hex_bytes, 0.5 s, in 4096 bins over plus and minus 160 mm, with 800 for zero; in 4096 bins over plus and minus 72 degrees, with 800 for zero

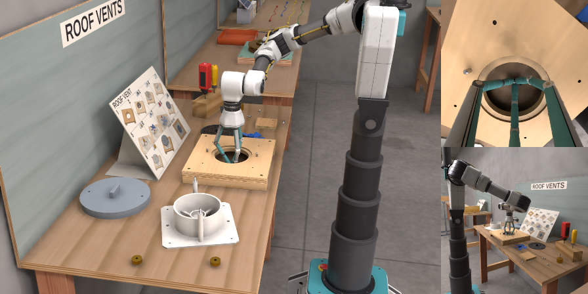R 40 836 1611, 0 100 0, 99 0 -15, 4, tips 0 -8 200, 7 4 199, -7 5 199. Base. Camera 850, 0 43 90, 100 0 0

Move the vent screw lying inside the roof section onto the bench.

7F77FD7D0800800800FFF8008008008008008007F37FC807800800800
